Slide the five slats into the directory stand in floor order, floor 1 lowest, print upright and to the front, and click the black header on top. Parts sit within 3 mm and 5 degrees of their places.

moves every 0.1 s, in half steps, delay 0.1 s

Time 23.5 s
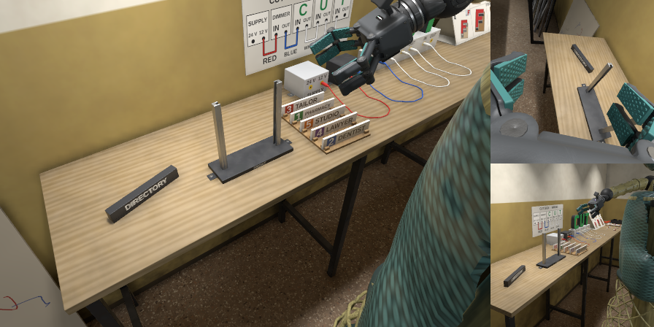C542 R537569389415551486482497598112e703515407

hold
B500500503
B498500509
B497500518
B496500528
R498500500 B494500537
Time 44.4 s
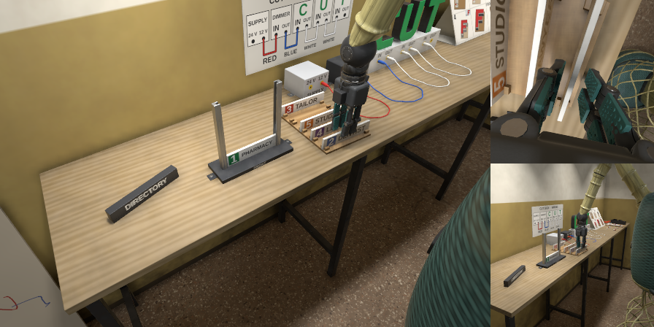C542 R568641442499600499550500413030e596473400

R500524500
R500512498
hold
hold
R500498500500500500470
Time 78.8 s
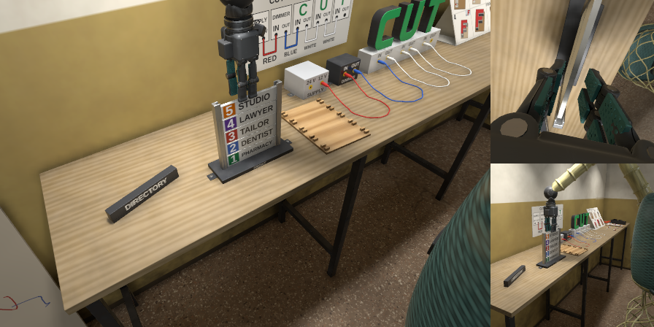C542 R495597425499600500555501416030e583469382

Re537520565
R500500498e535524563
Re535526563
Re533530563
Re533534565
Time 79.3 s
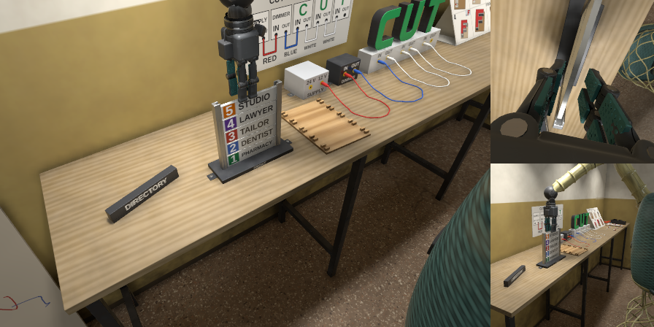C542 R495597425499600500555501416030e593474399

Re531538565
R500502498e529542562
Re527546562
R496490498502500502520e530538550
R484452495513496519500e543496509
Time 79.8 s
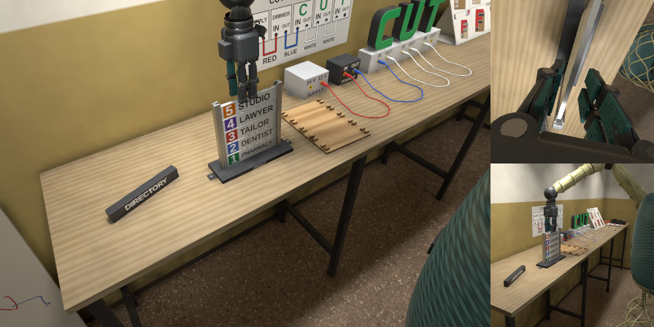C542 R495597425499600500555500416030e602485416

R467422485523494534500e548456470
R442428469525492540500
R417458460523492540500
R403494458518492531500
R403516454510490523500e429490458
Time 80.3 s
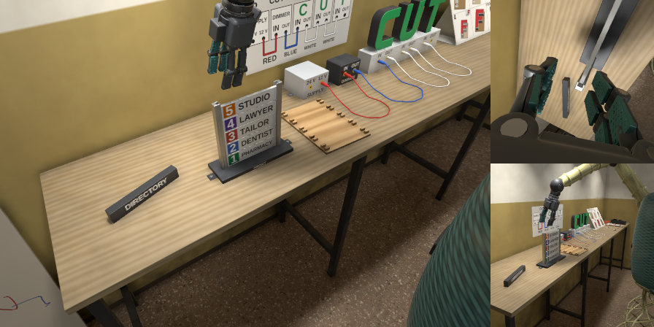C542 R483583419471594517554531422050e607477410

R407530453505490514500e420512476
R411542455501492508500
R413552457500492504500
R417558458500490502500
R423562460500490504500e415540489
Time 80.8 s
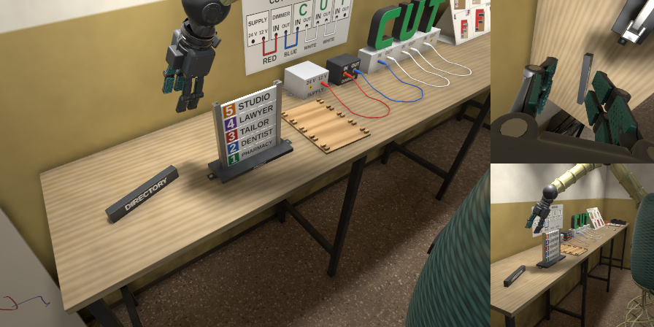C542 R457591408459589518556541428050e585480402

R425568462500492504500e415546487
R429574464500492502500e415550485
R431580465498492496500e416562494
R438584467495492484500e419586514
R446590470492492471500e416612524
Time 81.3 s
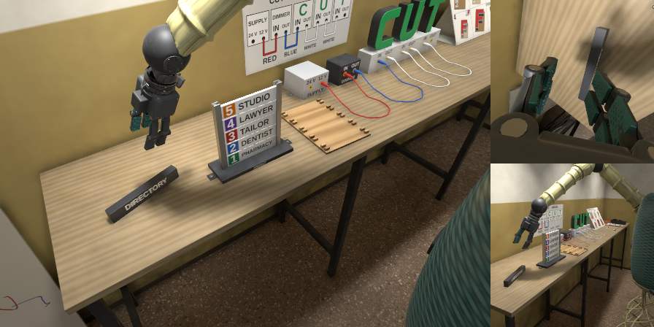C542 R439608398457589515561541432050e562494400

R456598477487492457500
R467594481486492451500
R481578485487492459500e428622502
R493554489492494471500e454588500
R500528496497498486500
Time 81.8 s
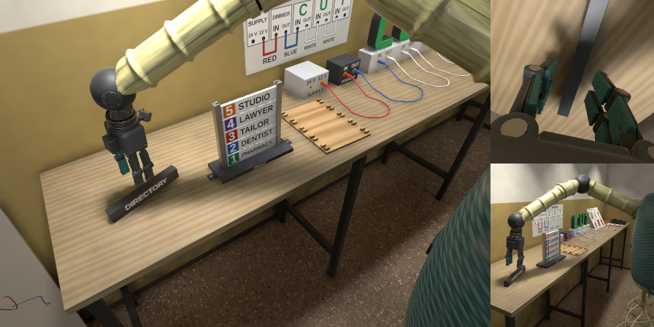C542 R426634392493600501576506435051e539528404

R500508498
hold
R502500500
hold
hold
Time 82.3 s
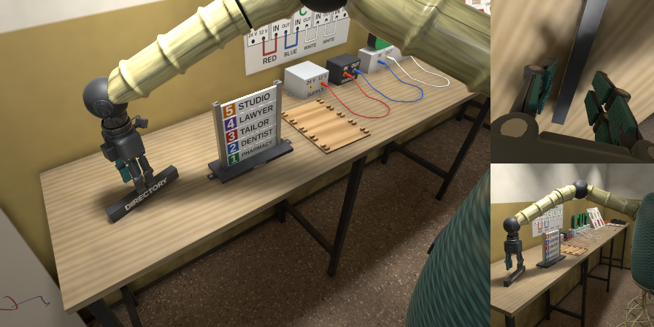C542 R426638391500600500577500436051e536533403

R500508500
R500524500
R500538502
R502540502
R502534500500498500500
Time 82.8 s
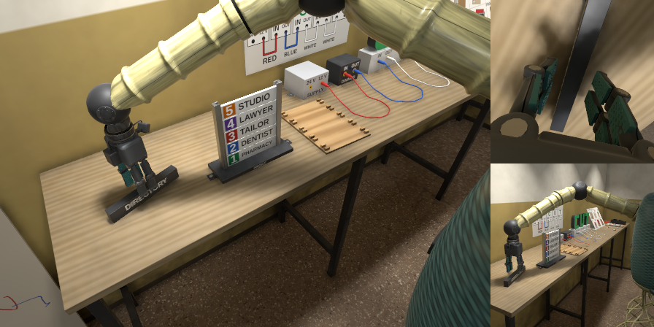C542 R426643392500600500577500436050e535536403

R500526500
R500518500
hold
hold
R500498500500500500460
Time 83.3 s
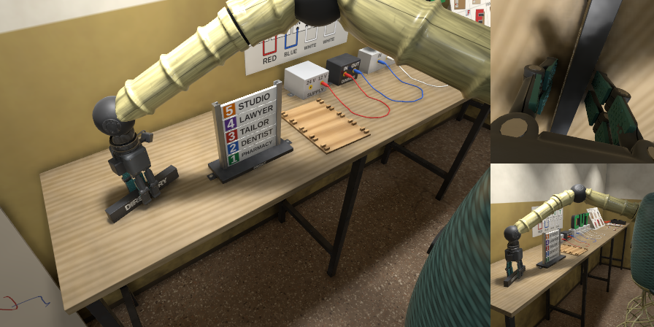C542 R426649392500600500577500437051e534539403

R500500500500500500460
R500500500500500500460
R500498500500500500464
hold
hold
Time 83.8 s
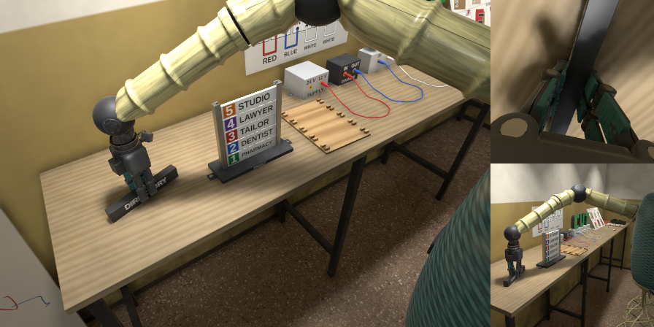C542 R426649392500600500577500437024e534539403

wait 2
R500474500502502506500e514480507
R500446502503502512500e527454510
R504420502508504529500e545414509
R506404504513506545500e566380505
R512398507512506547500e573372494
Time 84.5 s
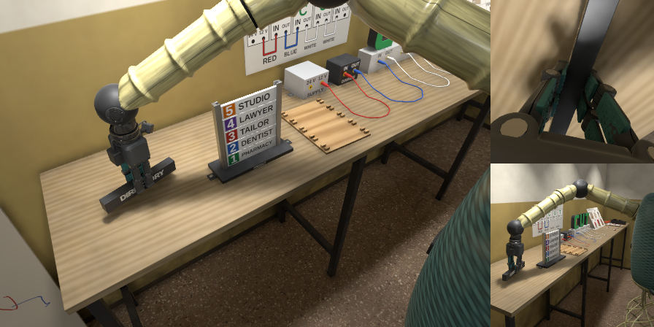C542 R426639392488599504575512435024e540529405

R519398510511508543500e570378477
R527404514508508531500
R533404517502506520500
R542410521499506508500
R552418526500506500500
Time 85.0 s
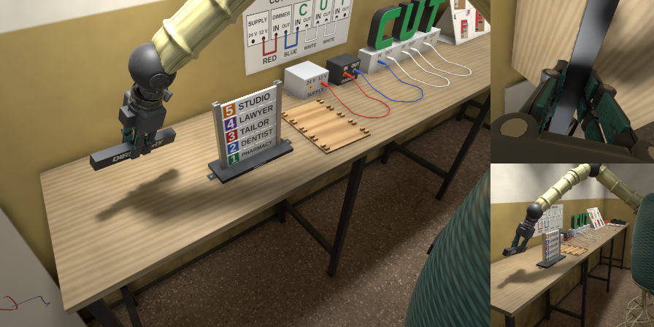C542 R432612395455588514561542433024e559497400

R558426529500508498500e573458520
R564432531498508496500e577464522
R571440538498506496500e579464520
R579450540500508496500e581466518
R583458542500508496500
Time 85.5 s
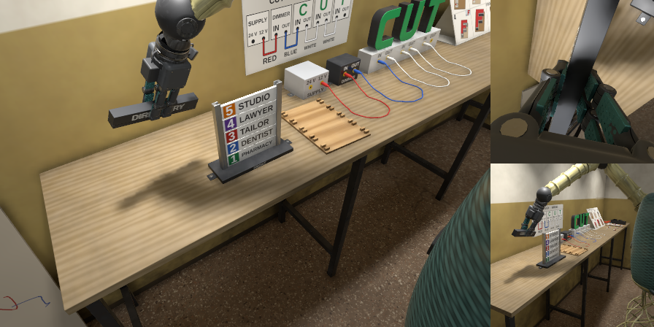C542 R449591403456588517557541429024e580484404

R585468543500508494500
R587476545499508490500
R591486545497508486500e574496528
R593496543490508477500e565514543
R593504545484508469500e550524548
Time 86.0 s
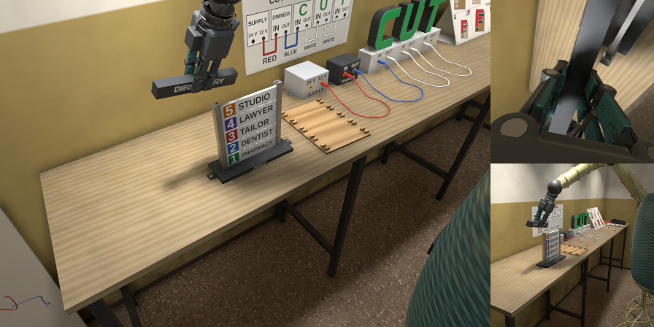C542 R473583415463591519553538424024e602478409

R591518543479508460500e532536551
R583530538477506458500
R562536529479504464500
R539534517484504475500
R518524505
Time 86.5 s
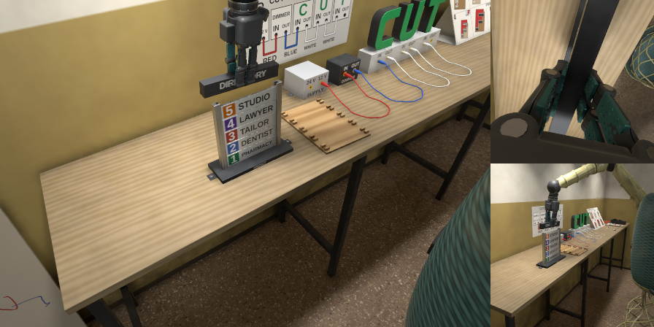C542 R496588426493600503555506417024e611486421

R504508500498500494500
R500500498
hold
hold
hold
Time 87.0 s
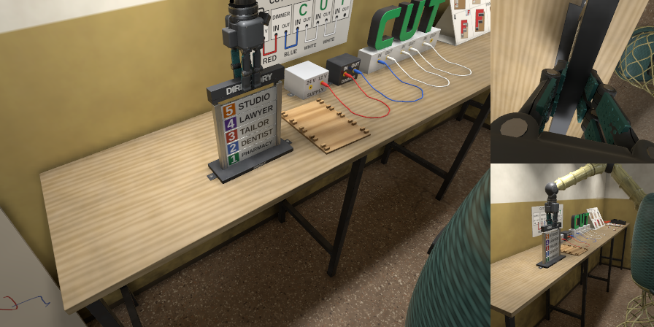C542 R498591426500600500555500416024e609488422

R502508500
R502516502
R502520502
R500518500
R500516498
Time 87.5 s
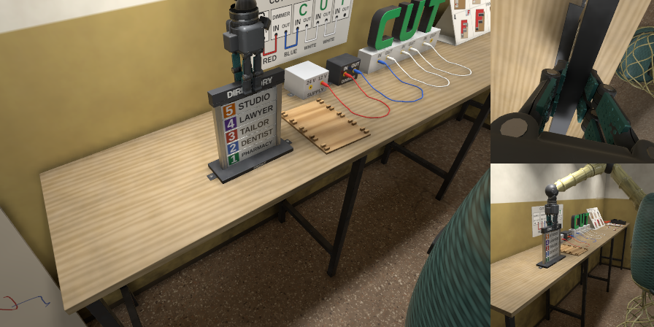C542 R499594427500600500555500416024e609489423

R500516498
R500524500
R500530500500500500500
R500530500e493514510
hold
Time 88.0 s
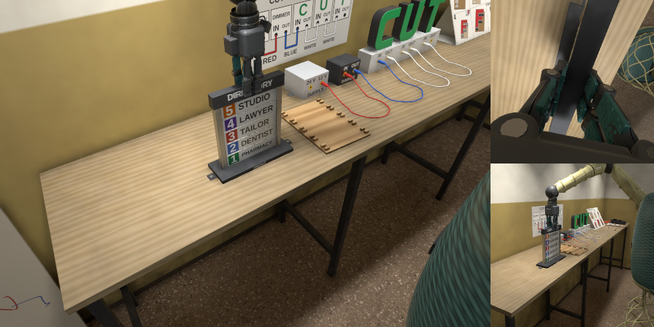C542 R499595427499600500555501416024e608489423

R500520500
R500510500
R500502500
R500494500
R500492500
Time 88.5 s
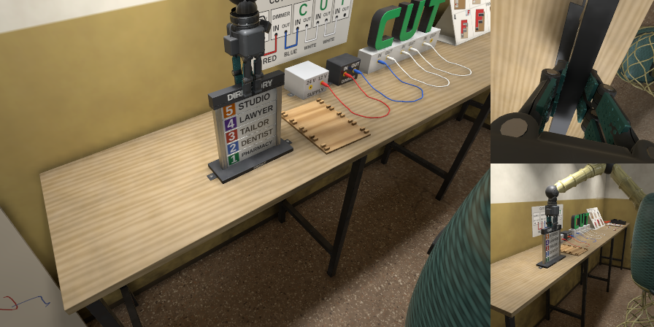C542 R499595427499600500555501416024e608490423

hold
hold
R500492500500500500526
hold
hold
hold
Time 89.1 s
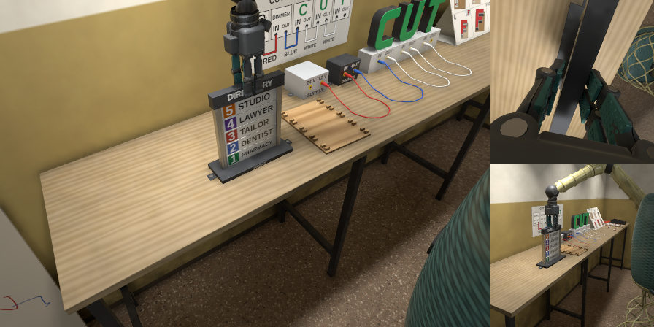C542 R499594427499600501555501416043e609489423

hold
hold
R500486498
R500460498
R509436493504500504500
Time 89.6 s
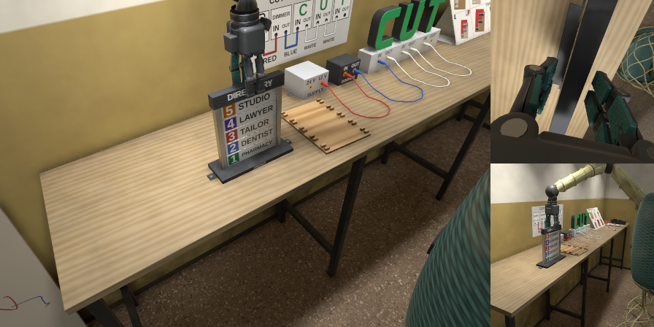C542 R499593427499600500555501416050e609489422

R523424482511500515500e566460475
R542422469518500523500e597450465
R560432456520500528500
R560450456516500525500
R547466463513500519500
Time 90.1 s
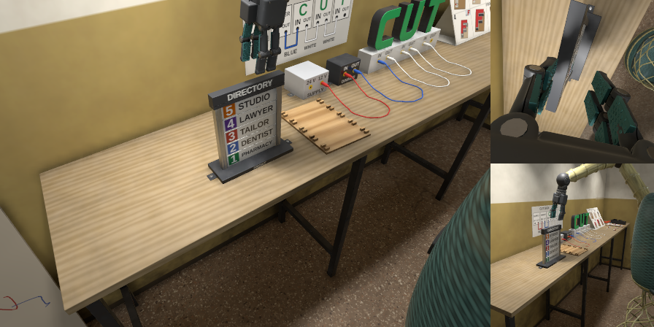C542 R507575421483598512553519417050e629477414

R528482478509500511500
R511494493
hold
hold
hold
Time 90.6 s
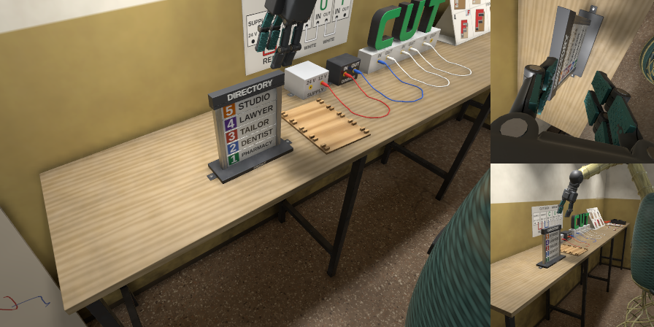C542 R514570415474595519551531419050e641472407

hold
hold
hold
hold
hold
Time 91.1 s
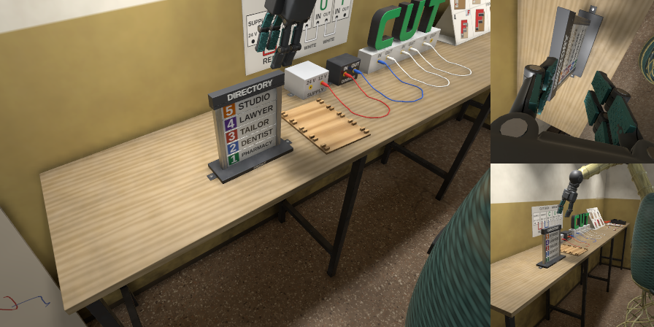C542 R514570415474595519551530419050e641472407

hold
hold
hold
hold
hold
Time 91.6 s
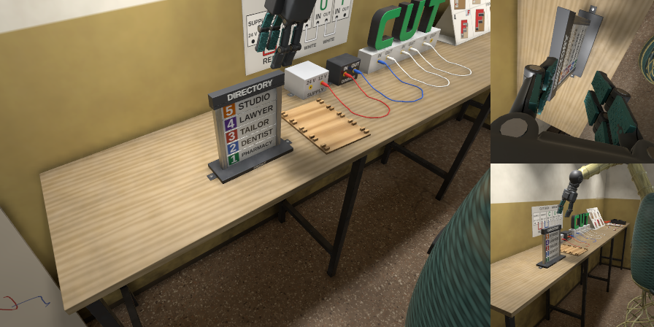C542 R514570415474595519551530419050e641472407

done
